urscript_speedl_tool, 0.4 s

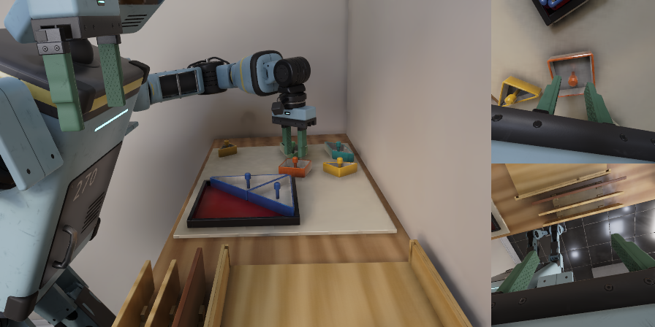R -170 83 471, 0 100 0, -8 0 -100, 110. L 110 346 1099, 1 100 0, -70 1 71, 36. Base. Camera 1315, -2 32 95, 100 6 0

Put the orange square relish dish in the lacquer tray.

speedl(in_tool([0.000, 0.000, 0.000, 0.00, 0.00, 0.00]), a=5) # right
rq_move(0) # right
speedl(in_tool([0.002, -0.002, 0.042, -0.02, -0.01, 0.00]), a=5) # left
rq_move(171) # left
set_base([0.000, 0.000, 0.000])
